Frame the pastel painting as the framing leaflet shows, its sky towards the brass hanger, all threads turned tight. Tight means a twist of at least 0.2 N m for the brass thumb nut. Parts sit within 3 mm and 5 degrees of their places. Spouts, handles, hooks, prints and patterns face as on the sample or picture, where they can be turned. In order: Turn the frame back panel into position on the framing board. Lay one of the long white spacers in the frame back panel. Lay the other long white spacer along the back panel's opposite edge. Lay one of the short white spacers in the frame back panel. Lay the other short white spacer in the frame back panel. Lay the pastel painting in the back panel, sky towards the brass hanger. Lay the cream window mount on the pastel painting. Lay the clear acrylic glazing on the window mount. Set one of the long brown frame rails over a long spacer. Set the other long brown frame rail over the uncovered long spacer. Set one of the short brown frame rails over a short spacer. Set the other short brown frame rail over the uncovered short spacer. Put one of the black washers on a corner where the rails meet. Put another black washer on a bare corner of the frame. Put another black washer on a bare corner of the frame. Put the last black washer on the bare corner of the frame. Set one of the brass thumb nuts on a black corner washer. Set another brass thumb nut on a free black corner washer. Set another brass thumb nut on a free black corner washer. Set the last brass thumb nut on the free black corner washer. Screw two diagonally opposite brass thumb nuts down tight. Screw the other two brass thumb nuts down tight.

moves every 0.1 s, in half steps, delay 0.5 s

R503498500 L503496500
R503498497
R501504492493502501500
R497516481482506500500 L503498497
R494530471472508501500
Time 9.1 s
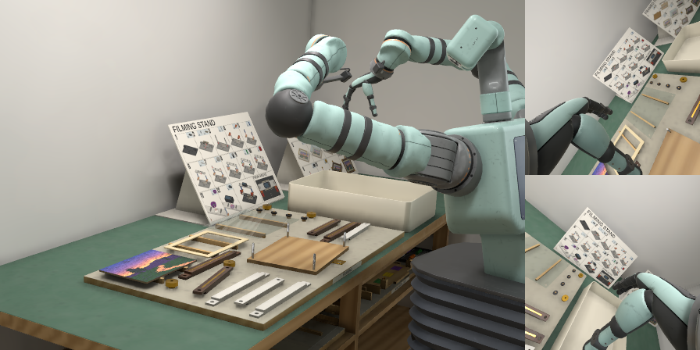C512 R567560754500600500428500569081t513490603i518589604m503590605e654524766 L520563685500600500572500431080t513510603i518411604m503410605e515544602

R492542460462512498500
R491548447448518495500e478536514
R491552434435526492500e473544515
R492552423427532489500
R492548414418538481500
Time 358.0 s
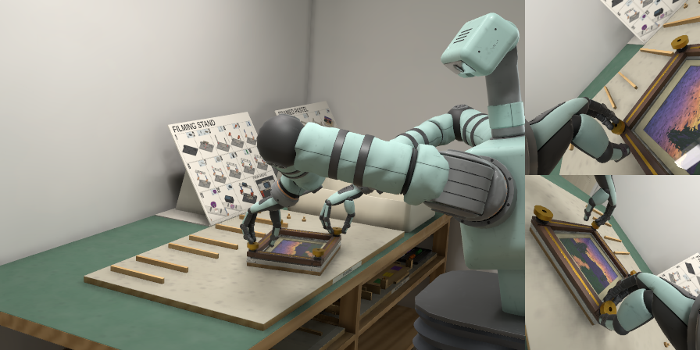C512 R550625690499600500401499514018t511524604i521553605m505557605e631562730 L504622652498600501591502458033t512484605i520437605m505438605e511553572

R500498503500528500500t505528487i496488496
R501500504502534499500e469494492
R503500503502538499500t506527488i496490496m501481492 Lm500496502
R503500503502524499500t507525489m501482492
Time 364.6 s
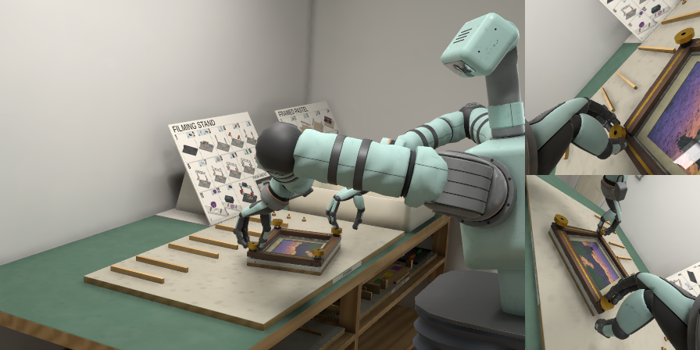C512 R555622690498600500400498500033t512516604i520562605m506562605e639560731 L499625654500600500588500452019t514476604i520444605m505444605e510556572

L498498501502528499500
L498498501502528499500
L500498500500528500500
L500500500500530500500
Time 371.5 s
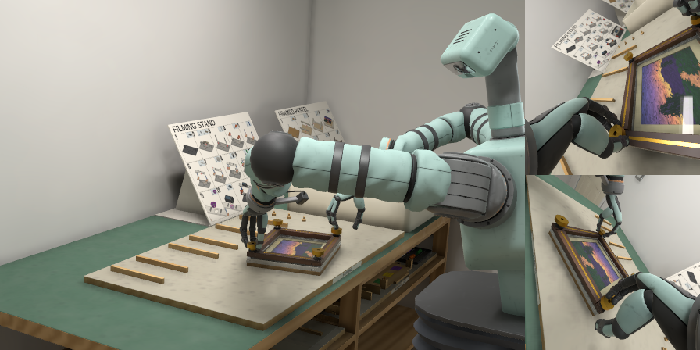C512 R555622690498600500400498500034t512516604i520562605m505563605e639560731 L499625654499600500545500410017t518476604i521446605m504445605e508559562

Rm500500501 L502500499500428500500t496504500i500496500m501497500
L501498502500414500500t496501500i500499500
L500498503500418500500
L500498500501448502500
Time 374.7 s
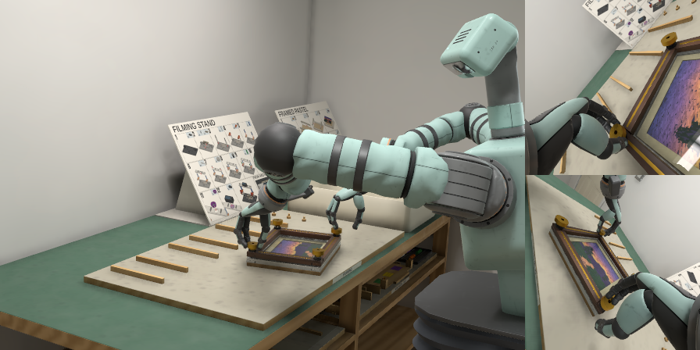C512 R555622690498600500400498500034t512516604i520563606m505562605e639560731 L499625654500600500581500441017t515475604i519444605m503446604e510556570

L501500502500534500500
L504500502500536500500t495469485m500512494
Rm501502502 L504500502500524500500
Ri499503501 Lt493469485
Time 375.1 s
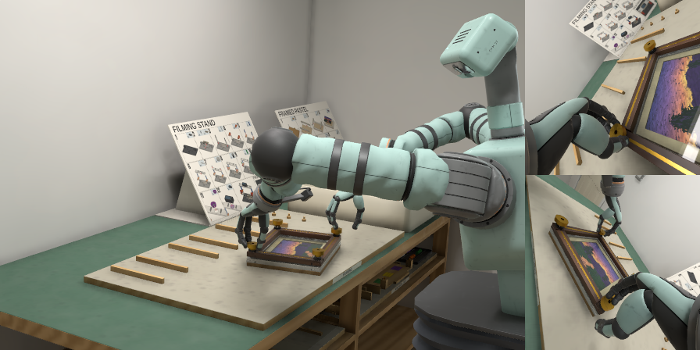C512 R555622690498600500400498500033t512516604i520562605m505562605e639560731 L499625654500600500567500426017t518475604i519444605m503448604e509558565

hold
hold
R503516500 L504498502t496484495i500510498m501506498
Lt501500500i500501500m500501500
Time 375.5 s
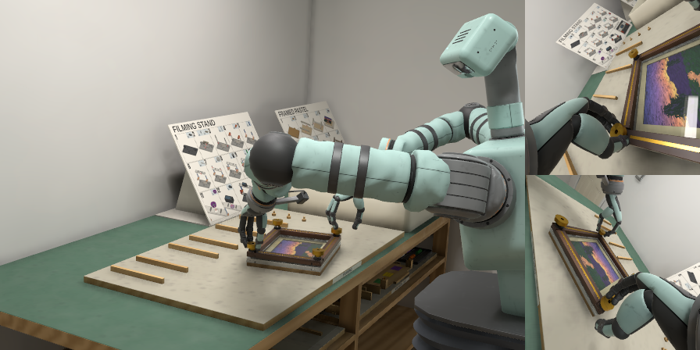C512 R555622690498600500400498500033t512516604i520562605m505562605e639560731 L499625653499600500547501412017t518475604i519444605m504447604e508559562

Rm501503502 Lt500501500i500499500m500499500
R503512500 L504498502t500501500i499499500m500499500
R503494500m502504501e494488500 Lt499502500i500498500m500498500
R498476501500494494500 L503492500t499502500i500497500m500498500
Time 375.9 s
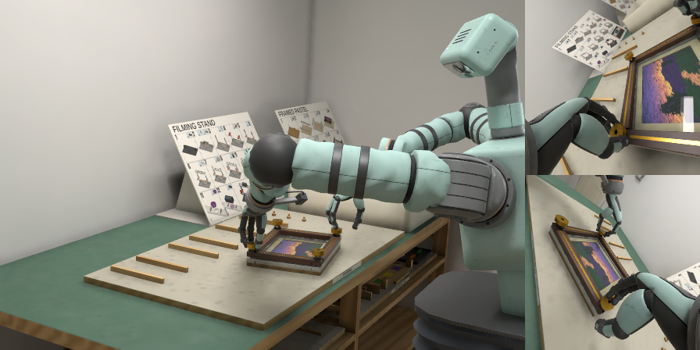C512 R555622690498600500400498500033t512516604i520562605m505561605e639560731 L499625654499600500544501410017t518475604i519444605m503447604e508559562

R472468508500476497500i500499500m501502500 L502474499t497509500i500492500m501491500
R447472511500458500500i501498499m499498499 L508458493500498500500t495510500i501494500m502491500
R435482513500448500500i501497499 L539460485500482500500t495507500
R432490516500446500500 L571470476499466498500t497502500
R432492519501444502500 L592480472499458498500m501499500e509460516
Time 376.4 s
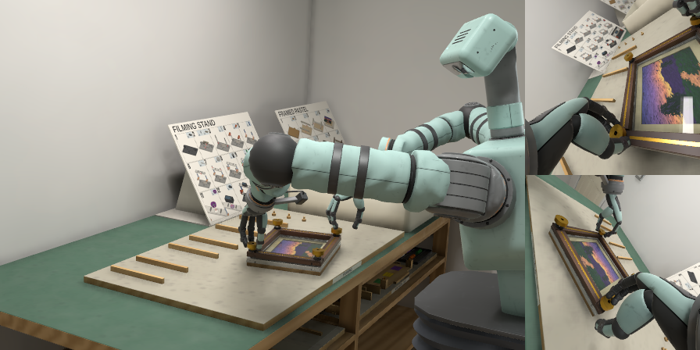C512 R555621690499600500400499500035t512516604i520564606m506563606e639559731 L499625654499600500544500410022t519478604i518442606m503445605e508559562

R432494519501444502500 L599488471500454500500t499499500e513460536
R433494518500446500500 L599492468500452500500e517460551
R435494516501446502500 L595492469499454498500
R432494516501446502500 L576492475497464500500
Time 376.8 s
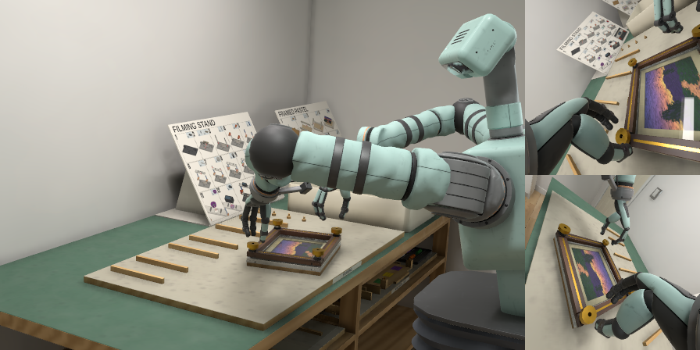C512 R545616693500600500404500473034t512516604i520563605m506563606e633558730 L503618653499600500549500413038t515487604i519435606m504436605e509554560

R436494515501448502500 L551494483498476501500
R451494510501460502500 L525498489500488500500
R468494506503474500500 L508498493499496498500
R486496502503488500500
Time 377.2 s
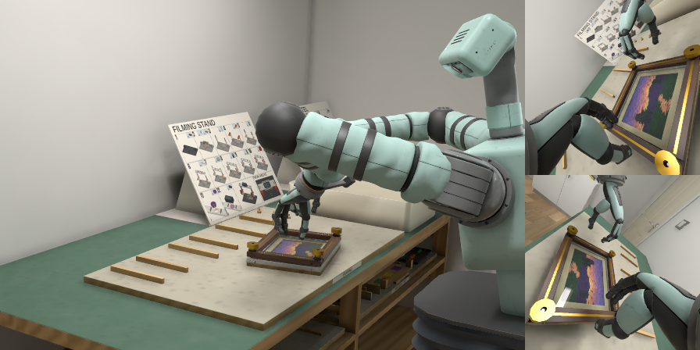C512 R529615697501600500423501436034t512516604i520562605m506563605e617564727 L523615647500600501575501434038t513486604i519435606m505435605e511545567

hold
R503496500501500502500 L504498499
hold
hold
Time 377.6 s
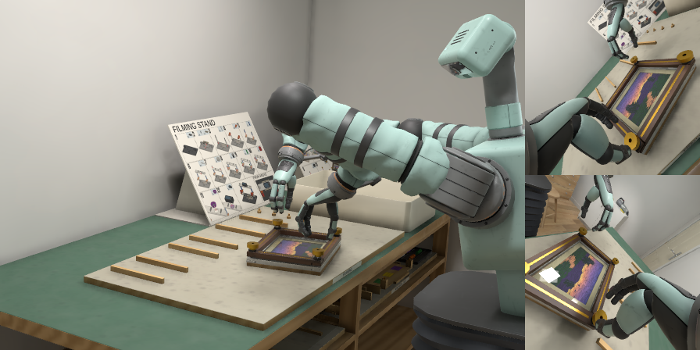C512 R516615701500600499452499412034t512516604i520562605m506563605e597570716 L534614643499600501587501450038t513486604i519435606m505435605e516539576

hold
hold
R503498497
R505498496
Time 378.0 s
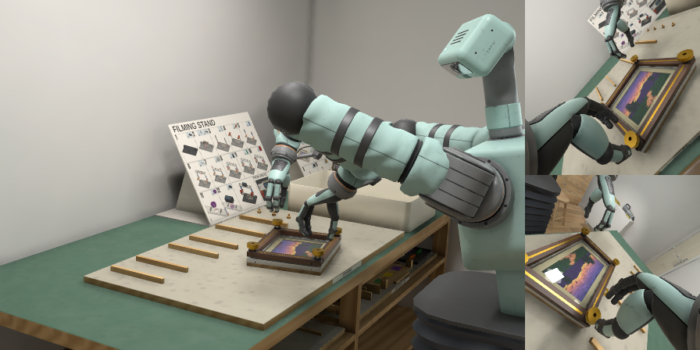C512 R514614701500600500458500409034t512516604i520562605m506563605e593570713 L535614643500600500587500450038t513486604i519435606m505435605e516538576

L503496497
R506496498
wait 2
R502502499t500502501i500498501m500497500 L502502499t500497500i501504499m500502500
R500506497t500507501i500492501m500491500e491518489 L502506499t500492500i501509499m500508500
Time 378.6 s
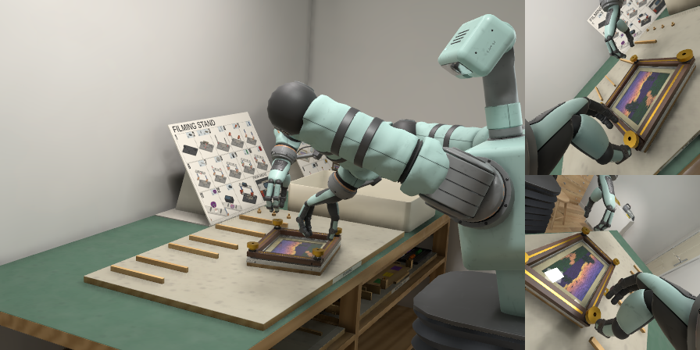C512 R514614701500600500458500409034t512516604i520562605m506563605e593570713 L535614643500600500587500450038t513486604i519435606m505435605e516538576

R502510496t500511500i500488500m500488500e492522491 L500510497t500488500i500513499m500511500
R503512497t500511500i500492500m500494500e493520492 L500512497t500489500i500512500m500512500
R503510497t500505499i500494499m500494499 L502510499t500497500i499500500m500502500
R503506497t500504500m500497500 L502506499t500491498i499504499m500504499
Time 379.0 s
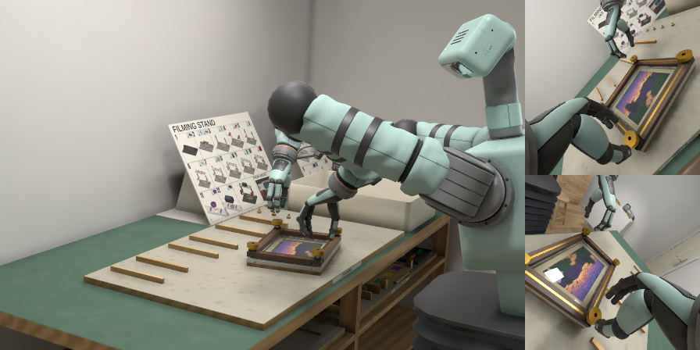C512 R514614701500600500458500409034t512516604i520562605m506563605e594570713 L535614643500600500587500450038t513486604i519435606m505435605e516538576

Rt501505498i499495498m499495498 L502502499t499500500i500502500m500502500
R503498497t500501500i500499500m500499500 Lt500497500m500504500
Rt501504499i499498500m500498499 Lt500496499i500501500m500502499
Rt501510497i499495499m500495498 Lt502481493i499508497m500509496
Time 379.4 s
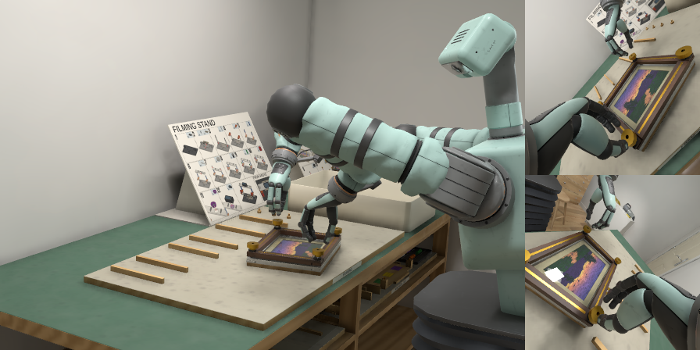C512 R514617701500600500458500409015t512525605i520552606m506553606e593573713 L535617642500600500587500450017t513476604i520447605m505445605e515540577

Rt500499500i499500500m500500501 Lt500499500i500501500m500501500
Rt499497501i500502500m500502501 Lt501492497i499505498m500504498
Rt499494502i501504501 Lt499509504i501497502m500496503
Lt500499500i500501500m500501500
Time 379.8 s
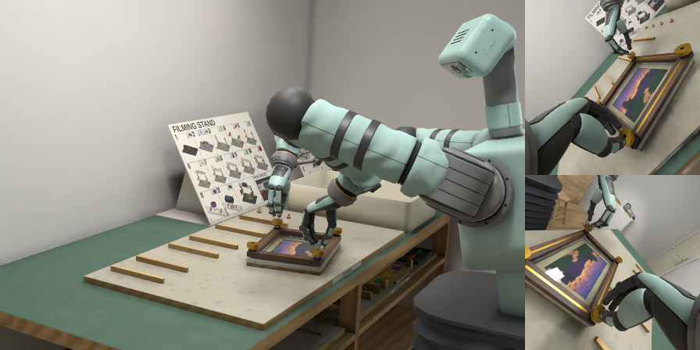C512 R514618701500600500458500409006t513530604i520548605m505549604e593574713 L535618643500600500587500450011t513473604i520449605m505449605e515541577

R502498499 L502498499t499507502i501497501m500497502
R502506499 L502506499t500504501
R502512499 L500514500i500498501
R503512500 L500514500
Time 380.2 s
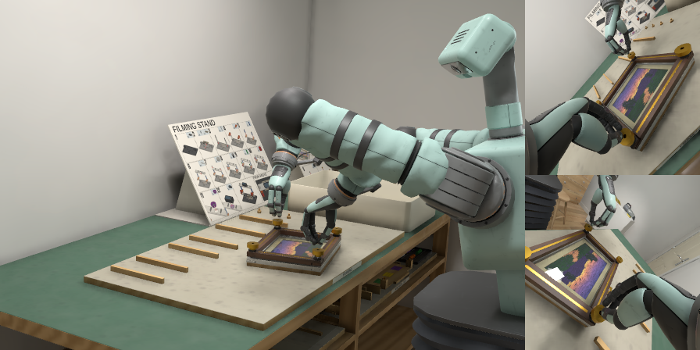C512 R514618701500600500458500409003t513532603i519547605m505548605e593574713 L535618643500600500587500450000t513465602i519453604m505453603e515541577

R503510500500508500500 L502510499500508500500
R502504499502546499500 L503506497500546500500
R502504499502586499500 L503506497499586498500
R503504500500602500500 L500506497499604498500t500501501
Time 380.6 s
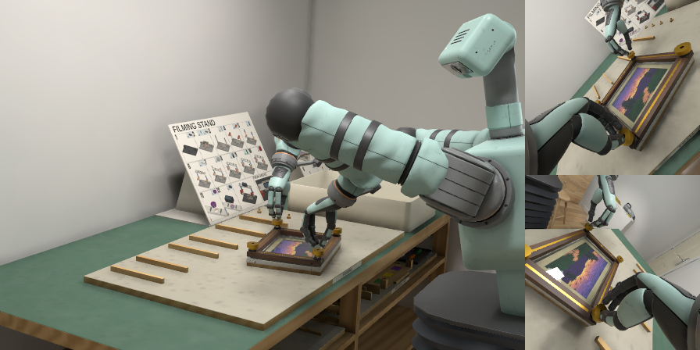C512 R514620701500600500458500409008t512529604i520549605m505549605e593575713 L535619643500600500587500450006t513469604i520451605m505451605e515542577

R503504500498604501500e546456532 L500506497500606500500e486520422
R502504499498596501500 L500508497500596500500
R503504500498584501500 L500508497499586498500t500501500e503478479
R503504500500578500500 L499508496499580498500i501500500e507476502
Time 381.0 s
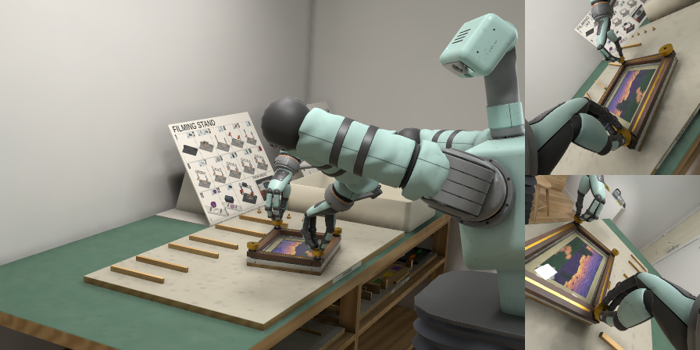C512 R514621701501600501437501422008t512529604i520549605m505549605e596575715 L535621643500600500572500431007t513470604i520450605m505451605e513545574

R501504502500576500500i500502500 L497506500500574500500e495522497
R500504500500576500500i499501500 L496506501501572502500e485568495
R500504500502582499500i499501501 L497506497500582500500
R502504499502594499500m500501501 L499506498500596500500
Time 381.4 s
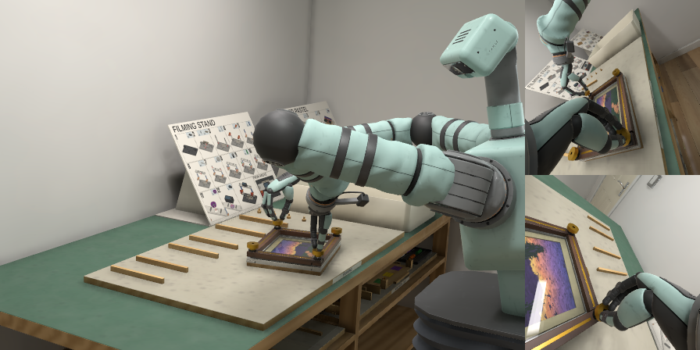C512 R514621701500600500401500485008t512529604i520549605m505549605e607567722 L535621643500600500506500400007t512470605i520450606m505451605e509549557

R503504500500604500500 L500506500500604500500
R503504500500608500500i500502501 L502506499500608500500
R503502500502586499500 L501502502500588500500i499500500
R503496500502544499500 L501496502500544500500
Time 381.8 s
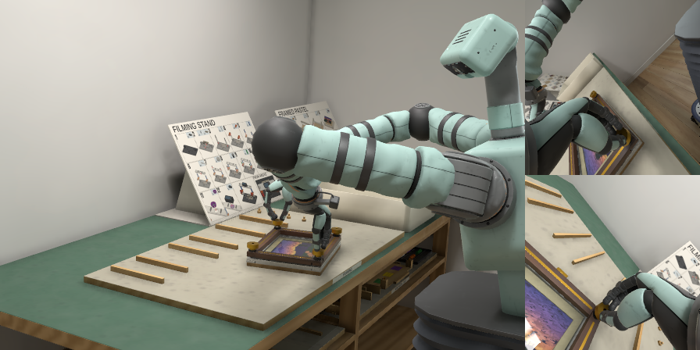C512 R514621701500600500409500542008t512529604i520549605m505549605e604561720 L535621643500600500451499413008t514471605i521450605m505451605e509552556

R503494500500492500500i501502500 L503494500500492503500e500490497
R504494499500440500500e536506535 L503494500500438503500
R506494498500406500500 L504494499500406503500
R506494498500394500500i500499500 L503494497501396502500
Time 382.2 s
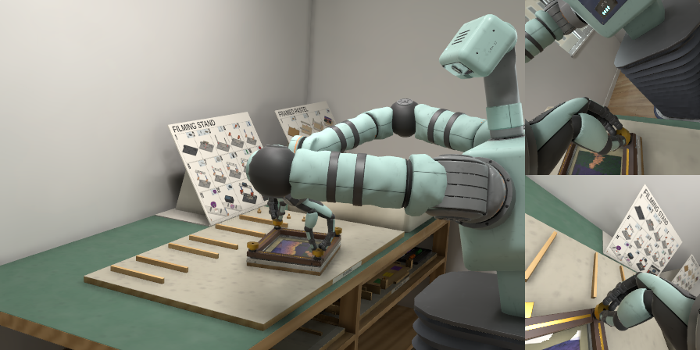C512 R514621701500600500463500593008t512529604i519549606m505549605e591557710 L535621643500600500404500471008t513471605i520451605m505451605e508565566

R503496500500398500500 L502496499502398499500e505438459
R501498502498410501500 L502498499502410499500
R501498502498420501500 L502498499500422500500
R500498500498422501500 L503498497500424500500e509468508
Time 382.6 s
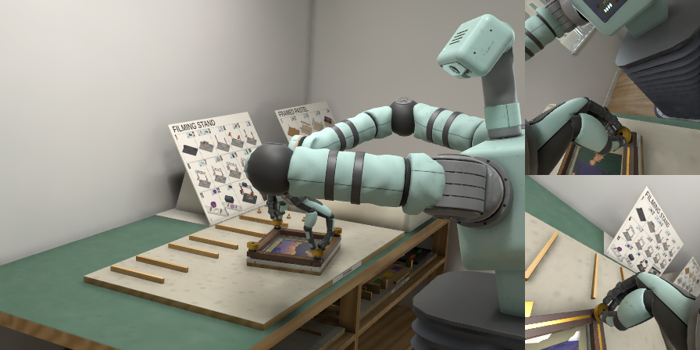C512 R514621701501600500446500584009t512529604i520551606m505550606e591557711 L534621643499600499412499453008t513471605i520450605m505451605e508563565

R502498499498422501500 L504498499500422500500e496516501
R502498499500420500500 L500496500503420500500
R500498500500410500500 L500496500503410500500
R500498500500400500500 L501496502501398502500
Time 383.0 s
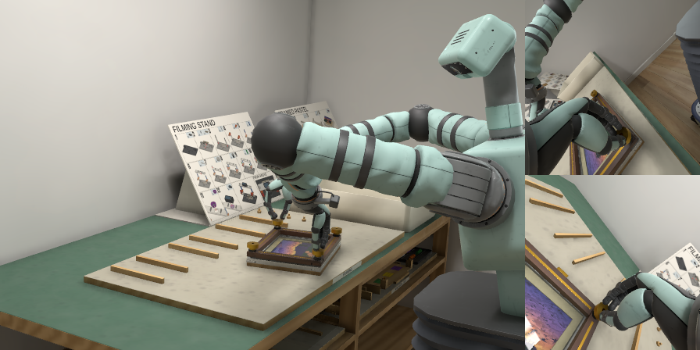C512 R514620701501600501404501527008t512529604i520550606m505550606e604561721 L534620643499600499465499406008t513471605i520450605m505451605e509550556

R503498497500394500500 L501498502501392502500
R503498497498396501500 L501498502501396502500e532466602
R502502496498432501500 L502502499500434503500
R503508495500480500500 L502506496498480501500
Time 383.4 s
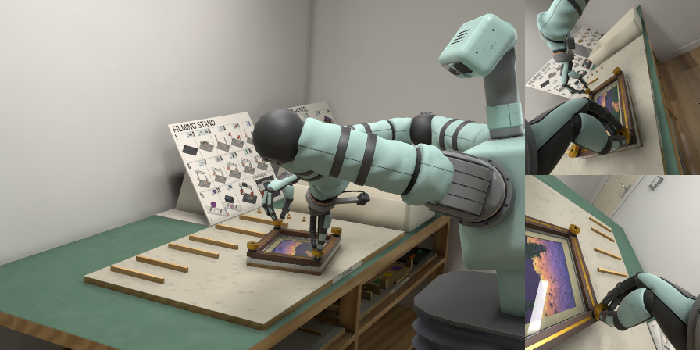C512 R514620702501600501406501467008t512529604i520550606m505550606e607566723 L535620642500600499524499403008t513471605i520450605m505451605e510548557

R505506496503536497500 L502506496499534498500
R503506497503584497500e562486547 L500506497499582498500
R502506499502604499500 L500506497500604500500
R503506500502606499500i500502500 L500506497500606500500e485520421
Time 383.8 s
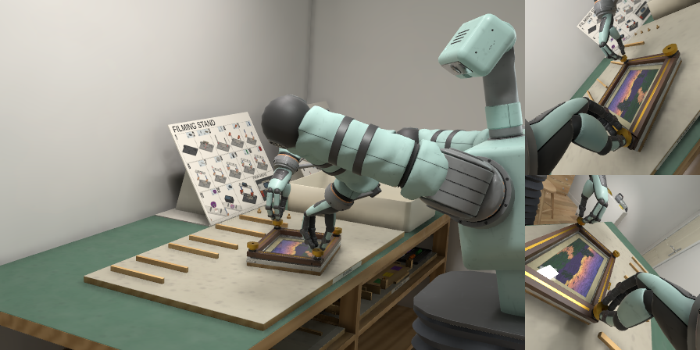C512 R514620702500600499453499412008t512529604i520550606m505550606e596575715 L535620643500600501584500445008t513471605i520450605m505451605e513544574

R503504500500598500500 L499506496497598500500i501501500
R504504499500588503500 L499508496499590498500
R503504497498582501500i501502501 L499508498499584498500
R503504497498580501500 L496506501500578500500e493528495
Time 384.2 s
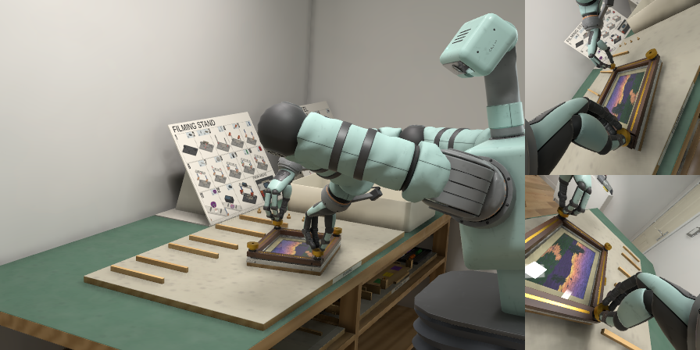C512 R514621701500600500424501434008t512528604i520548605m505550605e600574718 L535621643500600500559500419007t514470604i520450605m505451605e511547569

R502504499500578500500 L496506501501576502500e484580490
R500506497500584500500m500499500 L496506498502584499500
R500506497500596500500 L497506500500596497500i500499501
R503506497500604500500 L498506501500606497500t499500500
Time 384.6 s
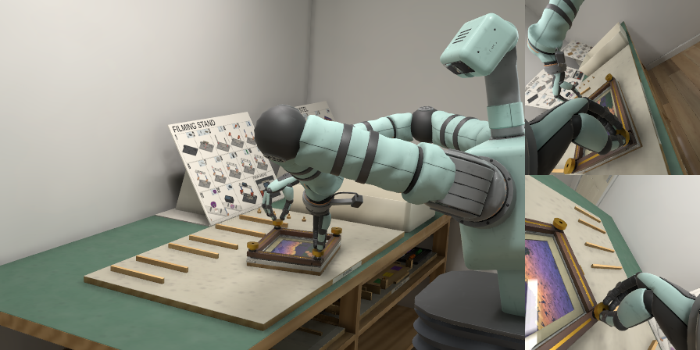C512 R514621702500600501400500500009t512529604i520550605m505550605e607563722 L535621643500600499491499400007t513471604i520451605m505451605e510547557

R503504497500606500500 L498504501502608499500
R500502497500584500500i500502500 L498502501503584500500i500498500
R500496497501540502500 L500496503501540502500
R503492497501486502500i500503501e504494505 L501494502500486500500
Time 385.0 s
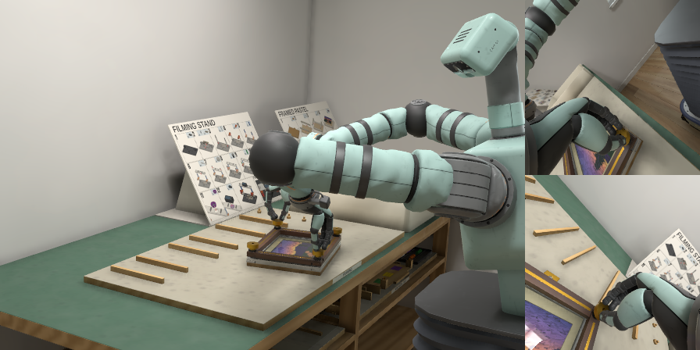C512 R514621702500600500419500559008t512529604i520549605m505550605e601558718 L535621642499600499435499424007t513471605i520451605m505451605e508558556

R503494497500434500500i500501500e541504541 L503494500500432500500e492482451
R505494496500404500500i500499500 L503494497501402502500
R506494498498394501500 L504494499501394502500i500501500
R503496500498398501500 L503496500501398502500
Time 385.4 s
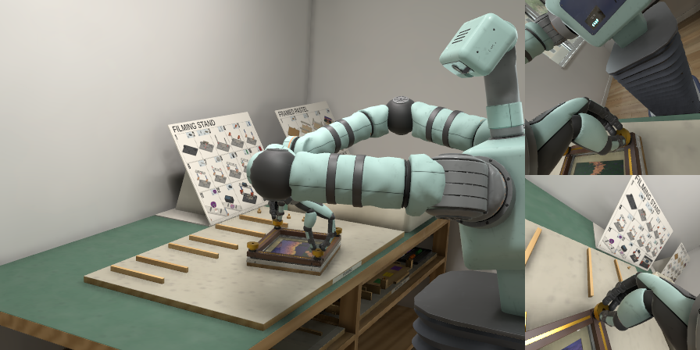C512 R514621702501600500473500596008t512529604i520549605m505550605e588556707 L535621643500600500402500482008t513471604i520451605m505451605e509567569

R501498502500408503500 L500498500503408500500
R501498502498414501500 L500498500502416499500
R501498502498418501500 L503498497502420499500
R500498500498418501500 L504498499500420500500e498508510
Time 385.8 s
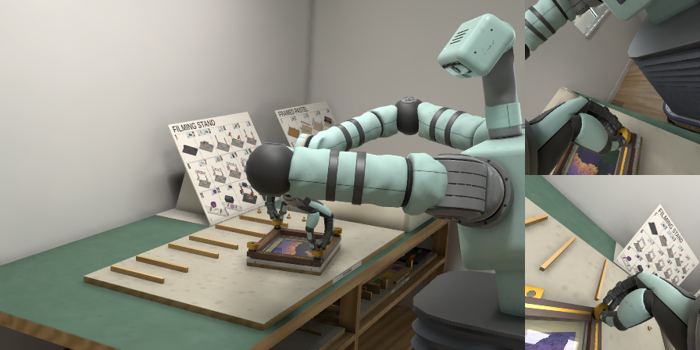C512 R514620701501600500429501570009t512529604i520551605m506550605e595556714 L534621643499600499425499434008t512471604i520450605m505451605e508563561

R502498499498414501500 L501496502500414500500
R502498499500404500500 L498496501503402500500
R502498499500396500500 L500496500501394502500
R503498497498392501500 L501496502501392502500
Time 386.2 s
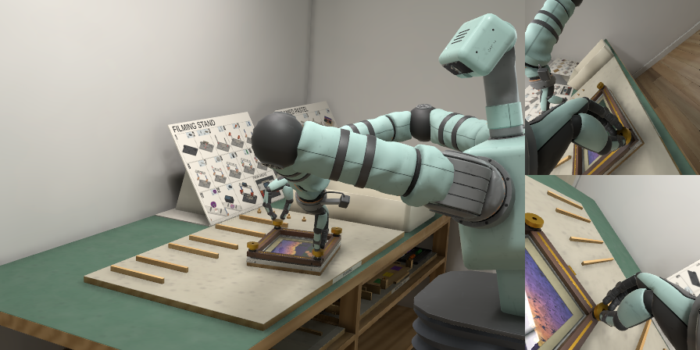C512 R514620701501600501400501508008t512529604i520550605m506550605e606561722 L535621643500600499483499401008t512471605i520451605m505451605e509550555

R503500497498408501500 L500498500500408503500
R502504496500452500500 L502504499500450503500
R503506495502502499500 L502508496498502501500
R503504497503556500500e544492536 L502506496499556498500e477530446
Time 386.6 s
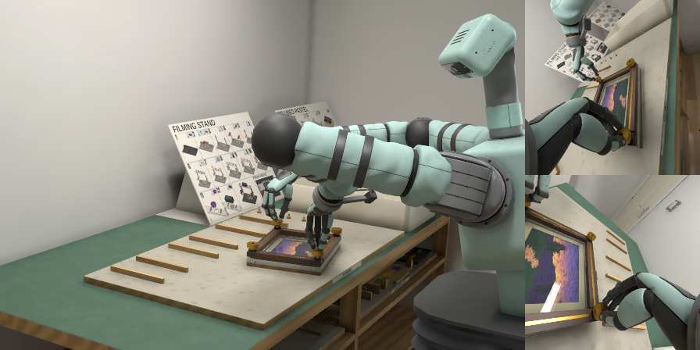C512 R514620702501600501418502443008t512529604i520550605m506549605e605569721 L535621643501600500550499413008t512471605i520451605m505451605e509550560

R502504499504594499500m500501500 L500506497499592498500
R502504499502608499500 L499506496498606501500
R502504499500606500500 L499506496500606500500
R503504500500596503500 L497508497499598498500
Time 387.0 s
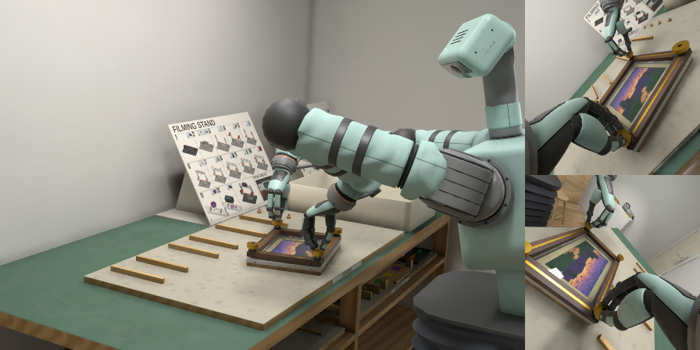C512 R514621702500600499456499410008t512529604i520549605m505549605e593575712 L535621643500600500586501448008t512471604i520451605m505451605e514546577

R502504499500588503500i500502501 L497508497499590498500
R502504499498584501500 L496506498500584500500
R502504499500584500500e472474482 L494506502500582500500e494540500
R502504499500586500500 L496506501500584500500
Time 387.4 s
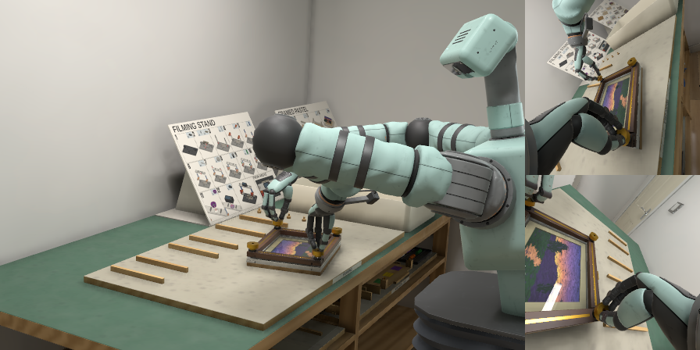C512 R514621702501600501409501458008t512528604i520549605m505549605e604570721 L535621643499600500535500406007t513470604i520450605m505451605e509551562

R502506499500594500500 L497506500500596500500i499499501
R502504499500604500500i500503501 L498506501500604500500
R502504499500608500500e426480435 L498506501500608497500
R502504499503594500500i500503501 L498506501500594497500
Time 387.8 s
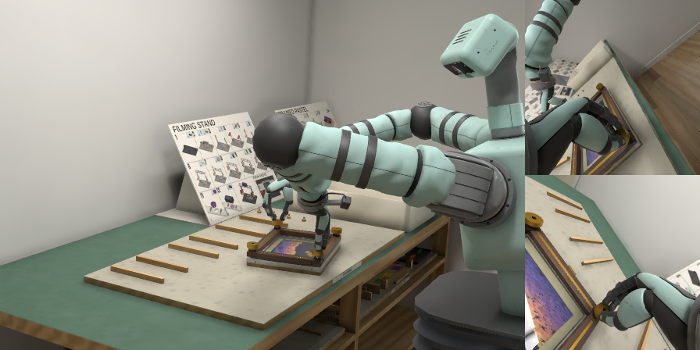C512 R514621701500600500403500523008t512528604i520549605m505550605e605560721 L535621643499600499469499405007t513471605i520451605m505451605e509550555

R504504499503552500500 L498504501502554499500i501498500
R504504499
R503504500500504500500i500503501
R503504500
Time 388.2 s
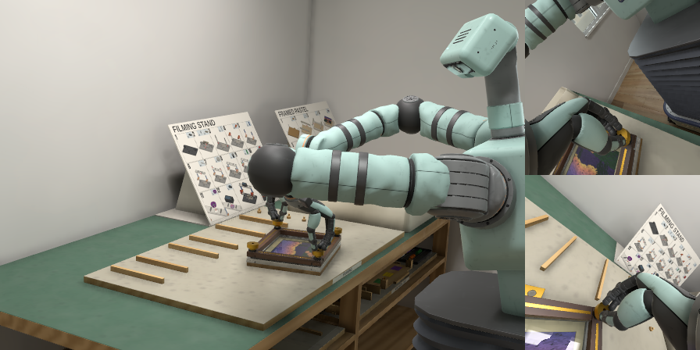C512 R514621701500600499444501583008t512529604i520549605m505550605e595556713 L535621643499600499413499451008t512471605i519451605m505451605e508563561

Ri501503501 L501504502
R503502500 L501502502
R504496502 L501496502
R503492500500486500500 L501492502500488500500
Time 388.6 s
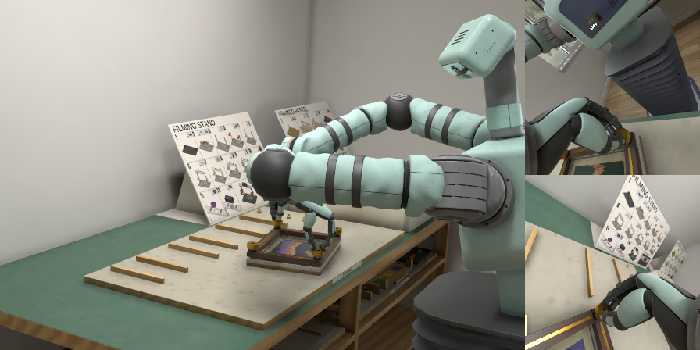C512 R514621701500600500474500597008t512529604i520549605m505550605e586553705 L535621643500600500402500483008t513471604i520450605m505451605e509567570

R503494500500446500500i500503500 L503492500501446502500e495484460
R504494499498410501500i500500499 L503494497501408502500i500501500e492472433
R506494498498396501500i500498499 L503494497500396500500
R504498499500396503500 L502498499502396499500
R501498502500406503500 L500498500503406500500
